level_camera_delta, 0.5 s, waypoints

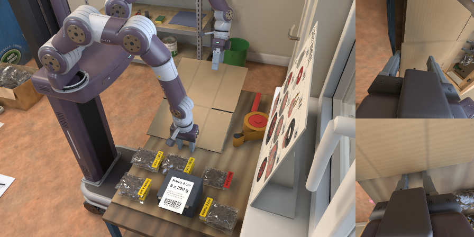R -17 868 749, 4 100 8, 93 0 -37, 39. L 136 766 1140, -13 92 -37, -34 -40 -85, 71. Base. Camera 896, -4 69 72, 100 6 0

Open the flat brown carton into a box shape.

R501502502506499498501 L499545496507500498516 B500500500
